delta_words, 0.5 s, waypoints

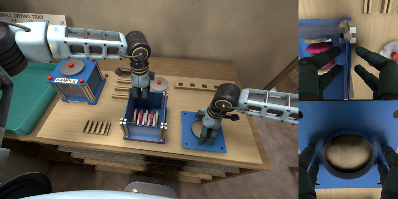R 233 550 243, 0 100 -1, -11 -1 -99, 112, tips 19 -64 131, 19 64 131, -19 64 131, -19 -64 131. L -28 445 356, 3 100 5, 15 -5 99, 23, tips 19 20 130, 19 -19 131, -19 -19 131, -19 19 131. Base. Head 7 54. Camera 1456, 0 81 59, 100 0 0

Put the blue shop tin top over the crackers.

R up 1 near 1 tipaway 0i500501500m500500500r500500500 L left 20 up 50 near 10 open 5t500502501i500497500m500495499r500503500 B500501500
